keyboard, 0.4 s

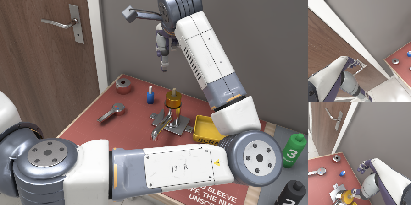R 36 419 645, 0 100 1, -5 -1 100, 56, tips 15 11 125, 24 82 125, 7 82 125, -10 40 66, -21 39 60. L -309 270 759, 0 100 0, -45 0 -89, 96, tips 15 12 123, 21 -106 124, 4 -106 125, -13 -107 122, -28 -104 102. Camera 1487, 2 67 74, 100 -3 0

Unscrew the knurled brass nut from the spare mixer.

R> d28 f61 s28 e3 x1
